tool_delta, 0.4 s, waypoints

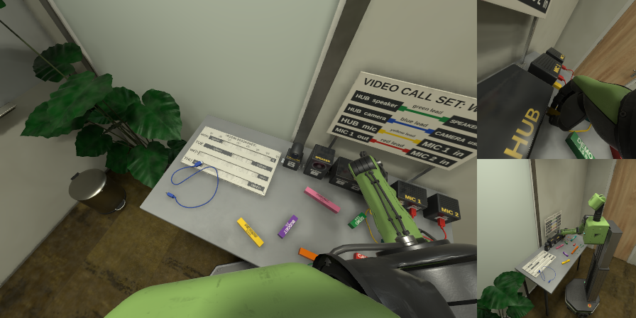R 512 725 283, 11 99 1, 89 -9 -44, 11, tips 15 33 124, 23 59 124, 7 58 124, -10 43 55. Base. Head -9 57. Camera 760, 0 84 54, 100 0 0

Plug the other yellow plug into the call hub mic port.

R495496496500501500489t504524490i498487495m499490495r500500500 B500500500 E501500
